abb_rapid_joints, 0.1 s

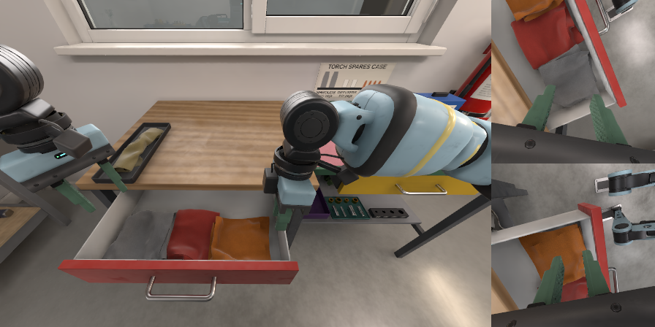R joints 129 28 -83 111 105 -94 -6, 433 -71 828, -17 7 -98, -99 0 17, 26. L joints 124 59 -65 117 105 -106 112, 448 269 885, -4 -11 -99, -77 63 -4, 47. Torso joints 240. Base. Head 0 42. Camera 247 0 1146, 74 0 -67, 0 -100 0
T_ROB_R: MoveAbsJ [129.1,28.4,-82.8,110.5,104.9,-94.1,-5.9], vmax, fine, tool0;
T_ROB_R: g_MoveTo 25.6;
T_ROB_L: MoveAbsJ [123.7,59.1,-64.8,117.4,104.7,-106.4,112.1], vmax, fine, tool0;
T_ROB_L: g_MoveTo 46.6;
Set_torso [240.4];
Set_base [0.0,0.0,0.0];
Set_head [-0.1,42.0];

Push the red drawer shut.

T_ROB_L: MoveAbsJ [123.9,63.7,-62.7,115.4,104.0,-109.2,100.3], vmax, fine, tool0;
Set_base [-0.1,-0.3,0.0];
